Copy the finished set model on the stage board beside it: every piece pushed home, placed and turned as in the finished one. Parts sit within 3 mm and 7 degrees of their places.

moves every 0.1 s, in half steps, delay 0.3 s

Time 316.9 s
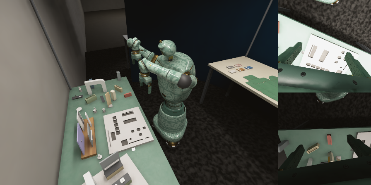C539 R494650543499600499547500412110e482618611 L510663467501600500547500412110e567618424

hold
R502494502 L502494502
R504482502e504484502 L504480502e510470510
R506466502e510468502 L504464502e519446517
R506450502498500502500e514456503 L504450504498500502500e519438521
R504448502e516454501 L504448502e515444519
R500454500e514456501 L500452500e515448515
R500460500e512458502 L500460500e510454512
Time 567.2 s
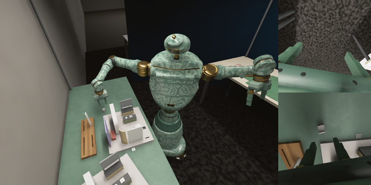C539 R415704471500600500591500541044e443629535 L663638391511597477592499539110e702621447

hold
R500502500
hold
R500500500
R500504500
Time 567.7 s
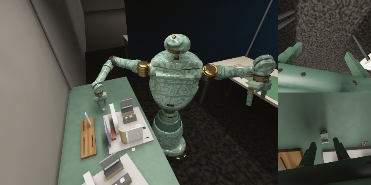C539 R413708474499600500591501542044e443629535 L663638391511597477592499539110e702621447

R500526500
R500548498
R500556500
R500550500e491516486
R500534500498502502500
R500520500
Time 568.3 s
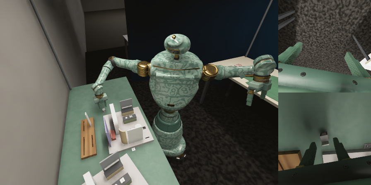C539 R413717473500600500591500542044e441631532 L663638391511597477592499539110e702621447

hold
hold
R500500500
R500500502500498500460
R500500502500498500460
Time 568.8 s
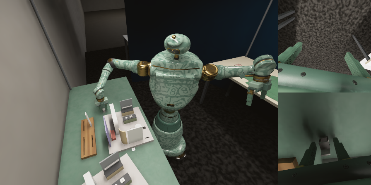C539 R413722473499600499591501541044e440633531 L663638391511597477592499539110e702621447

R500498500500500500460
R500498500500502500479
hold
hold
hold
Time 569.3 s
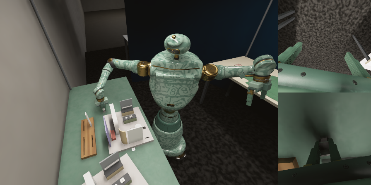C539 R413722473499600499591501542021e440633531 L663638391511597477592499539110e702621447

hold
R502482498500498500500
R506460494
R515436483500496500500
R525414471500494500500
R533394461502488498500e500486500
R540384452502484498500e496488494
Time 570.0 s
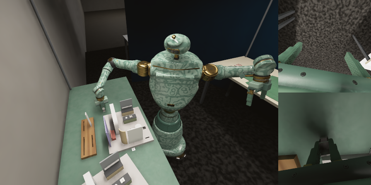C539 R413716472499600499591502542021e441631533 L663638391511597477592499539110e702621447

R546382448500480498500e489488480
R554386444500476498500e483488469
R568404435502468498500
R581424425502456500500
R597456418500444498500
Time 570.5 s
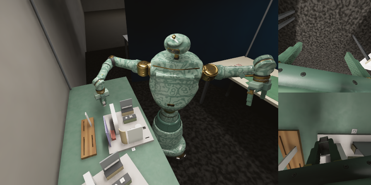C539 R424687461499600499584502554021e440627531 L663638391511597477592499539110e702621447

R607484420500438498500
R615508424500432498500
R617524427500432498500
R618542435500434498500
R616554444498438498500
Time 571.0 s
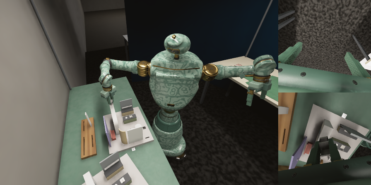C539 R447674441498600499551501586021e432628508 L663638391511597477592499539110e702621447

R616562452498444498500e508526384
R618564457498448498500e517530381
R617564464498456498500e530542385
R613570470500464498500e540550390
R597574476498474498500
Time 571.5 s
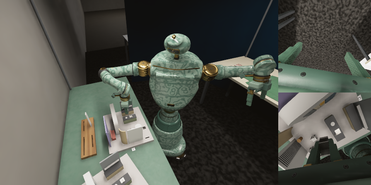C539 R481688424499600499492501600021e432635477 L663638391511597477592499539110e702621447

R573578485498484498500
R540572494498492498500
R514564499
R502544502
R500528500
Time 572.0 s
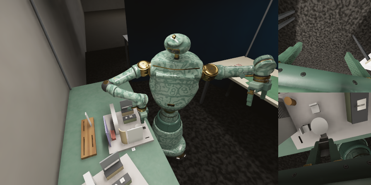C539 R502706418500600499472501596021e441648456 L663638391511597477592499539110e702621447

hold
hold
R500500502
hold
hold
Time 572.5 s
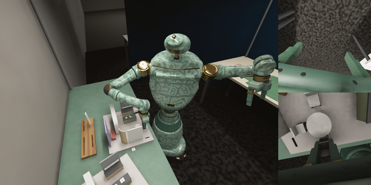C539 R503715418500600498471502596021e442651457 L663638391511597477592499539110e702621447

hold
R500504500502500500500
R500510500
R500512500502498498500
R500512500
R500512500500500500500
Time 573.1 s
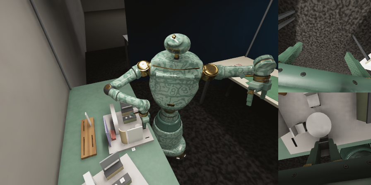C539 R503715418500600499471501596021e442652457 L663638391511597477592499539110e702621447

R502514500
R500514500
R500510500
hold
R500504500
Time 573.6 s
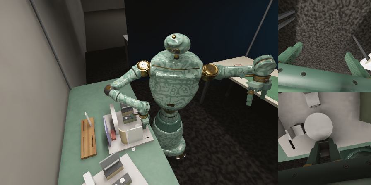C539 R503719418500600500471500596021e443654457 L663638391511597477592499539110e702621447

hold
hold
R500504500500500500512
hold
hold
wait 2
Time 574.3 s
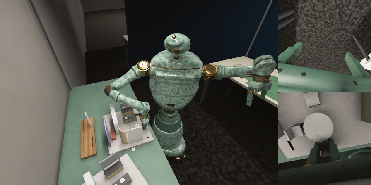C539 R503720418500600499471501596033e443654457 L663638391511597477592499539110e702621447

hold
R500470502500500500503
R498440502
R486422501500502500500
R468416503500506500500
R440416506502516500500
R412418511502524500500
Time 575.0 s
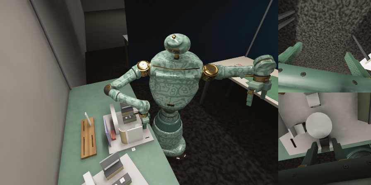C539 R502712418500600499471501596036e441649457 L663638391511597477592499539110e702621447

R398424514502532500500
R392428514500540500500
R390432512500548502500
R388438512502552502500
R384444512502558502500
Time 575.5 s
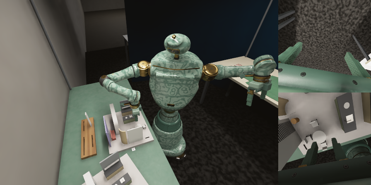C539 R482690421501600499491501600036e432636476 L663638391511597477592499539110e702621447

R380454513502562502500
R376466515502566502500
R374476515500566502500
R370488515500568502500
R370498515500566502500
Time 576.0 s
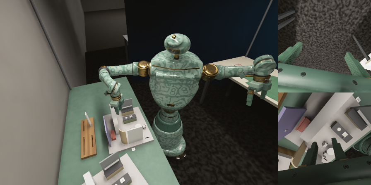C539 R452676424500600500541500591036e430630494 L663638391511597477592499539110e702621447

R370508515500562502500
R372516515500556502500
R380520515500546502500
R392518514500536504500
R416516511502526504500
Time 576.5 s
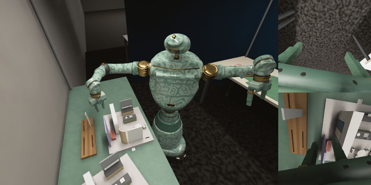C539 R415675429501600499587500549036e430629499 L663638391511597477592499539110e702621447

R438514508502516502500
R462512505500508502500
R478510503
R490506502500502502500
hold
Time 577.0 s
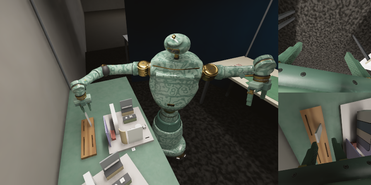C539 R396678431501600500595499530036e430631494 L663638391511597477592499539110e702621447

hold
hold
R500530498500500502500
R500558498
R500568498
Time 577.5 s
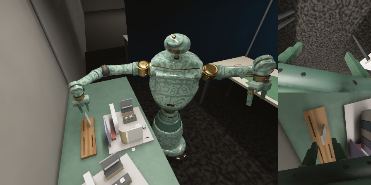C539 R394680431500600500596500529036e430631494 L663638391511597477592499539110e702621447

R500560500
R502542502
R502524502
hold
hold
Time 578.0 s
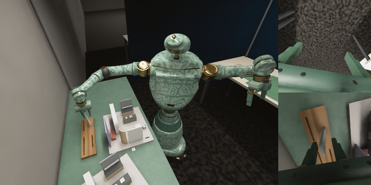C539 R394694431499600500596501529036e430634494 L663638391511597477592499539110e702621447

hold
R500500500500500500464
hold
hold
hold
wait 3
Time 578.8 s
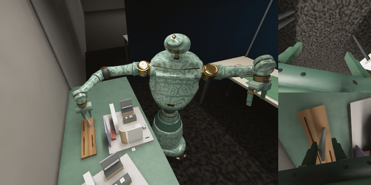C539 R394696431499600500596501529012e430634494 L663638391511597477592499539110e702621447

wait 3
R500482502
R502460500
R514434495500498502500
R532414491500494502500
R551400484500488500500
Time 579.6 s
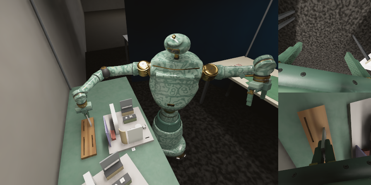C539 R394693431499600500596501529005e430633494 L663638391511597477592499539110e702621447

R569392479500482498500
R579392477502478498500
R583392475502474498500
R585398473502470498500
R587404473502464500500e503460462 Le500500502
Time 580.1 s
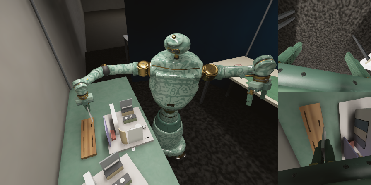C539 R409666427498600499591502540005e430629494 L663638391511597477592499539110e702621447

R591426473500460500500e505454468 Le500500502
R597452472500456498500e509456470
R611480468502446498500e509466466
R623496463502438498500e510474454
R631506461500434498500
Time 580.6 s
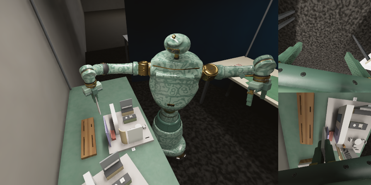C539 R430645420498600499576502565005e431620485 L663638391511597477592499539110e702621447

R635508461500432498500
R635508461500434498500
R633508461500436498500
R633510461500440498500
R633510463500446498500
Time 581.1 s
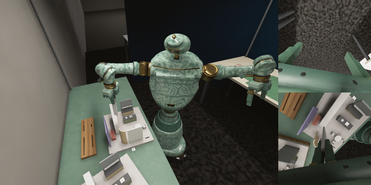C539 R466645409498600499523501597005e435615469 L663638391511597477592499539110e702621447

R629514463500454496500
R619520465500464496500
R589536475500476498500
R557554484498486498500
R528586493
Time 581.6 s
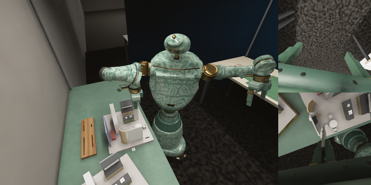C539 R497648399499600500480500598005e448614444 L663638391511597477592499539110e702621447

R510612500
R502622500
R500616500
R500592502
R500566504
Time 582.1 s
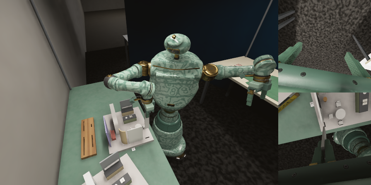C539 R507670396500600499472501596005e451628439 L663638391511597477592499539110e702621447

R500542502
R500524500
R502508500
R502502502
R500500502
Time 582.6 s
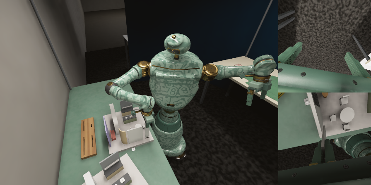C539 R507689396500600499472501596005e450638440 L663638391511597477592499539110e702621447

hold
hold
hold
R500502500
R500504500
R500508500
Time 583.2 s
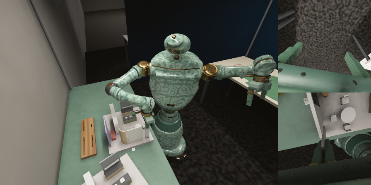C539 R507690396500600499472501596005e450638440 L663638391511597477592499539110e702621447

R500510502
R500512502
R500512500
R500512500
R500510500
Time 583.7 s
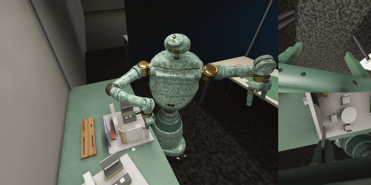C539 R507692396500600499472501596005e450640440 L663638391511597477592499539110e702621447

R500506502
hold
R500506500
hold
R500506500500500500510
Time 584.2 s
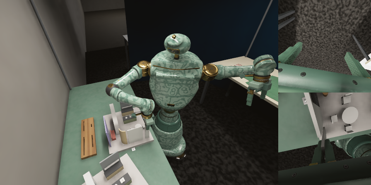C539 R507694396499600499472501596005e450641441 L663638391511597477592499539110e702621447

R500506502500500500506
hold
hold
hold
hold
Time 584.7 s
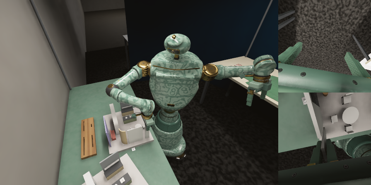C539 R507695396499600499472501596011e451641440 L663638391511597477592499539110e702621447

hold
hold
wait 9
R500474500500500500511
R500450500
R500444500
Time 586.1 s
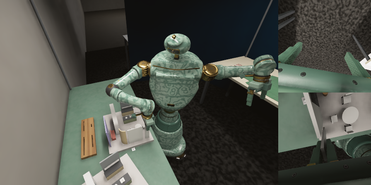C539 R507695396499600499472501596011e451641441 L663638391511597477592499539110e702621447

R500450500
R500464500
R500478500
R500490502
hold
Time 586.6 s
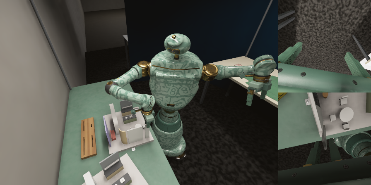C539 R507683396499600499472501596022e450634440 L663638391511597477592499539110e702621447

hold
R492474504500500500540
R480450513500504500540
R455442536498516498540
R432446557498528496540
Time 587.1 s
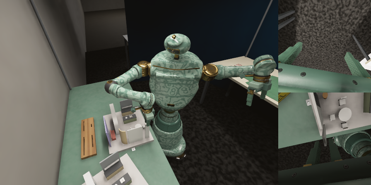C539 R507680396499600499472501596022e450632440 L663638391511597477592499539110e702621447

R415452571496542496540
R409456580496552496518
R409460582496562494500
R409460584498568492500
R411460585498570490500
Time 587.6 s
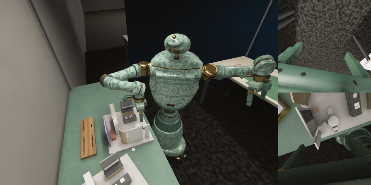C539 R491667409502600495496505600110e436627461 L663638391511597477592499539110e702621447

R411460587498570490500
R415460589498566490500
R415460589500564490500
R423464585500554490500
R431466579500544492500
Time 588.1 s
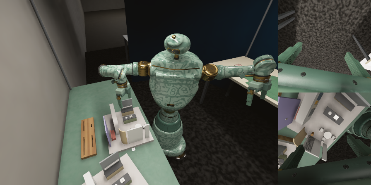C539 R468656431506599489555506583109e430626500 L663638391511597477592499539110e702621447

R446472562502530496500
R460480548502518498500
R475488529502510498500e511504528
R485492519e505508514
R492496508500502500500e502504504
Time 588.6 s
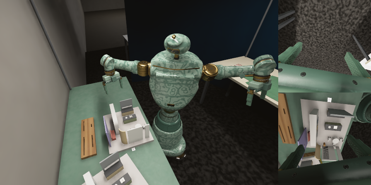C539 R450647451508598484583502555109e437626525 L663638391511597477592499539110e702621447

Re502498504
hold
hold
hold
hold
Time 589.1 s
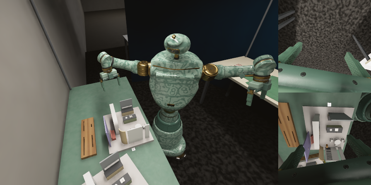C539 R448646455509598484585501552109e438626527 L663638391511597477592499539110e702621447

hold
hold
hold
hold
hold
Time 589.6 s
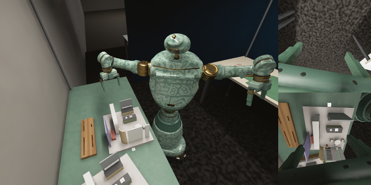C539 R448646455509598484585501552109e438626527 L663638391511597477592499539110e702621447

hold
hold
hold
hold
hold
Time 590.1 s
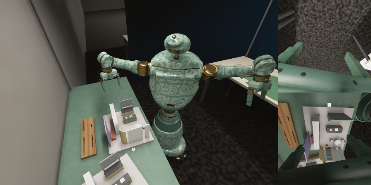C539 R448646455509598484585501552109e438626527 L663638391511597477592499539110e702621447

done
